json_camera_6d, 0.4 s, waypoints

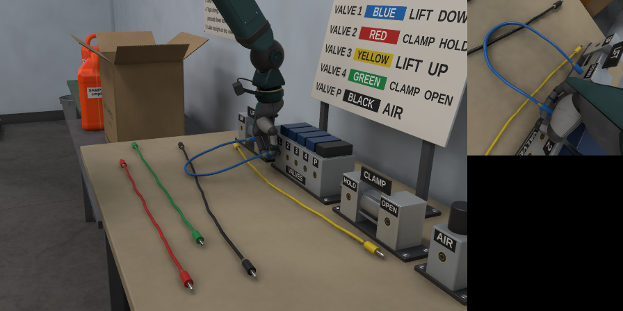R 91 8 1131, 26 93 -25, -20 30 93, 1, tips 18 36 105, 19 58 106, 6 45 63. Base. Camera 406, 1 -95 -32
{"arm": {"position": [0.091, 0.008, 1.131], "rotation": [-0.944, 0.193, -0.268, -0.202, 0.303, 0.931], "gripper": 0.001, "thumb": [0.018, 0.036, 0.105], "index": [0.019, 0.058, 0.106], "middle": [0.006, 0.045, 0.063]}, "base": [0.000, 0.000, 0.000]}

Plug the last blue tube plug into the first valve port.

{"arm": {"position": [0.101, 0.005, 1.134], "rotation": [-0.945, 0.195, -0.264, -0.198, 0.300, 0.933], "gripper": 0.000, "thumb": [0.021, 0.054, 0.094], "index": [0.022, 0.041, 0.095], "middle": [0.007, 0.046, 0.062]}, "base": [0.000, 0.000, 0.000]}
